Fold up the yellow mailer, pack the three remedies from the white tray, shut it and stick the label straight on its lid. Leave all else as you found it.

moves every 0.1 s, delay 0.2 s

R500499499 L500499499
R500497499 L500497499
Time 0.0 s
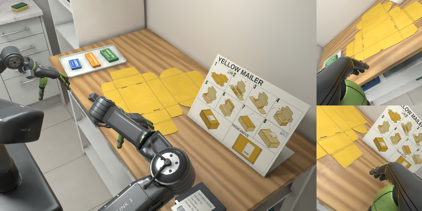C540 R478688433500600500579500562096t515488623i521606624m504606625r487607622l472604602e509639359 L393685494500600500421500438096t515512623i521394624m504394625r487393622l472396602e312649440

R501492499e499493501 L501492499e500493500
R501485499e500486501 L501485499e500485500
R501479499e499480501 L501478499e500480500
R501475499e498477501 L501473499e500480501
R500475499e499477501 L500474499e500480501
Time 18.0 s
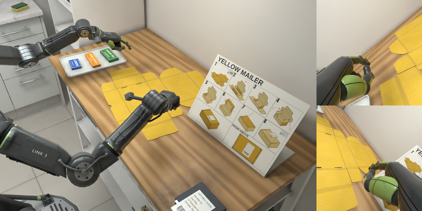C540 R506690470508597523534476591000t533580595i529611621m506539568r490537561l478537557e444675389 L449689581521597513417524449000t533422595i529391621m505460564r490463559l478463554e348675547

R507519505l500500499 L509519502
R513533509t500499500 L516534504
R516540510 L519540505
R516539510 L519540504
R515539509 L518540503
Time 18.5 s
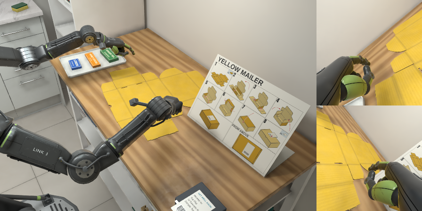C540 R512702474508597523534476591000t533578595i529610621m506540564r490537559l478538555e444677395 L455702583520597513417524449000t533422595i529391621m505460564r490463559l478463554e353676544

R513537508500500499500 L515537503500500499500
R508529505 L510529502
R503523502 L504523501
R500519500 L501520500
R499516500 L499517500
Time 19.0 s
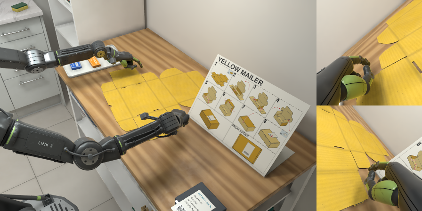C540 R518721477508597523533476591000t533578594i529610621m506540564r490537559l478538555e443676406 L463720585521597512417524449000t533422595i529390621m505460564r490463559l478463554e361676537

R498508500 L499508499
R498501500
R498500499499500500500 Li499501501
hold
Ri499498501
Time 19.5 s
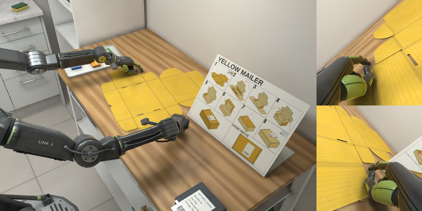C540 R518725477508597523533476591000t533578594i529611621m506540564r490537559l478538555e443676408 L463725585521597513418524449000t533422595i529390621m505460564r490463559l478463554e363676536

R498500500 L498500500
R498502500 L498502500
R498503499i500497501 L499503500
R498504499 L499504499
R497504499 L498505498
R494504498i500495502 L495505494
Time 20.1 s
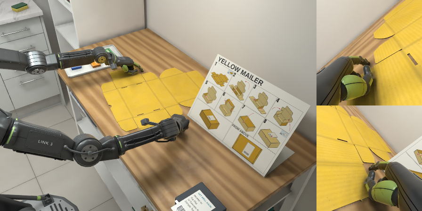C540 R518726477509597523533475591000t533578594i529612620m506540564r490537559l478538555e443676408 L463725585522597513418525449000t533422595i529390621m505460564r490463559l478463554e363676536

R491505496 L492505490i501502501
R489505495i501493503 L491505488
R489505494i501492503 L490505487i501506503
R490505496498498500500 L487505488499503502500i501507503
R492506497498497500500i501490504 L484505491499506502500i501510504
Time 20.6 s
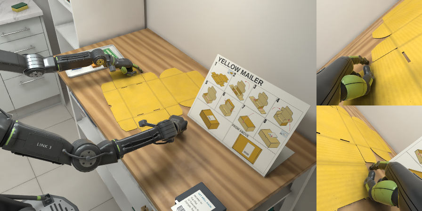C540 R515726476509597524534474591000t533578594i528615619m506540564r490537559l478538555e441680404 L461726581522597513418526449000t533422595i529385619m505460564r490463559l478463554e358682535

R495506498498496501500i501489504 L481506493499508502500i500512504
R497506497498495501500i502488504 L479507494499510502500i500512504
R498507497497494501500 L475507494499512502500i499513505
R496507495497493501500i502486505 L472507493499514503500i500512504
R491507489497493501500 L472508490499515503500i499513505
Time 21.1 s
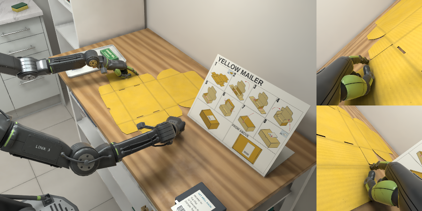C540 R514727475508596525529473592000t533578594i528615619m506540564r490537559l478538555e441679404 L453727577525596510412527460000t533422595i530384619m505460564r490463559l478463554e346686540

R486507482497493501500i501485505 L473508487499516503500
R482507477497493500500i501484505 L475508484499516503500i499517506
R480507475497493500500i500483506 L476508483499516504500i500515505
R480508475496493501500i500483505 L476508483500515504500i500516506
R479508476496493501500i500483505 L475509484500515504500i500517506
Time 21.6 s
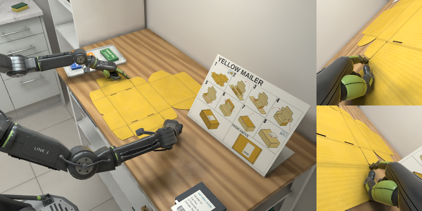C540 R509727469506596527518473595000t533578594i530614619m506540564r490537559l478538555e439683395 L440727572527596504405528485000t533422594i528384619m505460564r490463559l478463554e331686546

R478508476497493501500i500481506 L475509485499516504500
R477509476497493501500 L475509485499517504500i501519506
R477508477496492501500i499482506 L475509485500517504500i501520506
R476508478496492501500i499480506 L475509486500516504500i501521506
R476509479496492501500 L475509486501516504500i501521506
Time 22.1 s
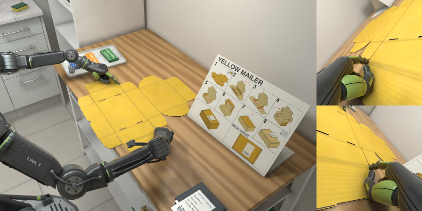C540 R499726458503596528508472596000t533578594i529613620m506540564r490537559l478538555e434688383 L429727565528596497405528511000t533422594i528385619m505460564r490463559l478463554e321685548

R476509481496493500500i500480505 L476510486501516505500i500521506
R478508483495494500500 L478510488501515505500i500521506
R480509485495494501500i501480505 L481510490501513505500i501522506
R483509488496494501500i501480505 L483510491501511505500i501522506
R486509490496495500500 L486510493501508505500
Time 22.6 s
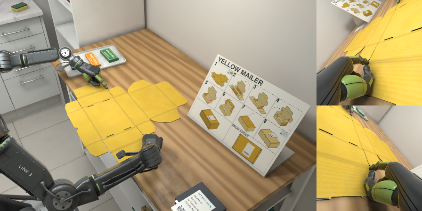C540 R488726449500596527498473596000t533578594i528610621m506540564r490537559l478538555e429689373 L419727559527596491410528534000t533422594i528388620m505460564r490463559l478463554e316684549

L490510495i501522505
L493510496502503504500
Ri502481505
hold
R497508497 L496510499
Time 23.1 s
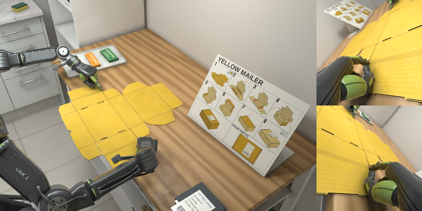C540 R485726446499596528494472596000t533578594i528610621m506540564r490537559l478538555e427689370 L416726557526596488413529540000t533422594i528390621m505460564r490463559l478463554e314684550

R502505498 L499507503
R507499500 L502503507i501521505
R507490501 L504500509
R501483505496500499500i499484503 L505498510502502503500i498518504
R487481513495503500500i499489502 L506500510500505501500i497515503
